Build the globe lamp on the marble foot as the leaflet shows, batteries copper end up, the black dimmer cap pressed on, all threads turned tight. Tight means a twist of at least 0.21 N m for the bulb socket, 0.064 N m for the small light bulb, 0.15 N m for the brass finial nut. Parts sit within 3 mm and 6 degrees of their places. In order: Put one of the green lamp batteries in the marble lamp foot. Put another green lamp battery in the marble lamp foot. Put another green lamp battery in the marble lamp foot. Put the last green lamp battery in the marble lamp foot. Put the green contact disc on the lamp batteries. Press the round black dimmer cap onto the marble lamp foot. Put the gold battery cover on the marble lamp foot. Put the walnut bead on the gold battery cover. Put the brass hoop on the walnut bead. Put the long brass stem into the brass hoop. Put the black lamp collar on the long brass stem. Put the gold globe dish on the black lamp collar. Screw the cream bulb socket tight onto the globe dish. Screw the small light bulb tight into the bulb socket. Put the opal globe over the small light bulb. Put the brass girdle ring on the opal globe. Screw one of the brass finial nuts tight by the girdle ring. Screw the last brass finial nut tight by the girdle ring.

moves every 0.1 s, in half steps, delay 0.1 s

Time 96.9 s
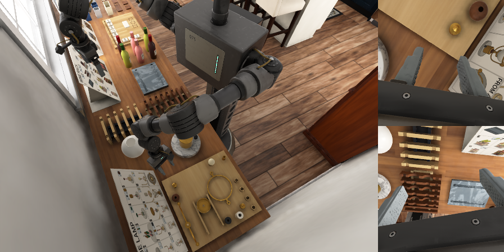C560 R394667422500600500428500569110e403588482 L476744324530591473432501427053e498639335

L535518391498510500500e548526443
L535516397498510500500e549528447
L530522412500508500500e542530461
L523526433500506500500e534538471
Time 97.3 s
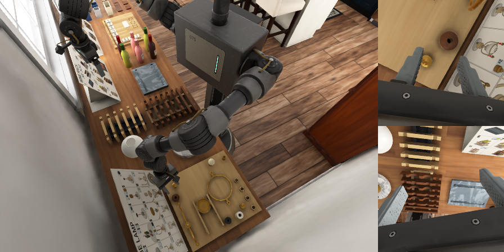C560 R394667421500600500428500569110e403588482 L482748302528591471427500431053e507643324

L513524462
L506522484498502500500
L500512498
hold
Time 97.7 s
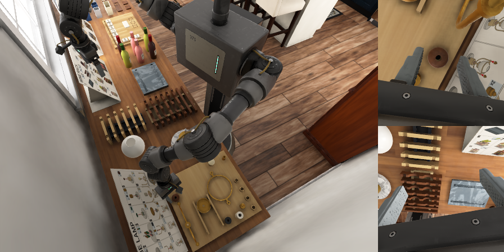C560 R394667421500600500428500569110e403588482 L485753295528591470426500433053e511649321

hold
hold
hold
L500514500
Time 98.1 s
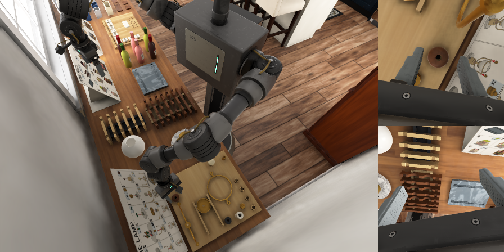C560 R394667422500600500428500569110e403588482 L485753295527591470426500433053e511650321

L500528500
L500546502e502544508
L500552500e504552509
L502548500e502546510
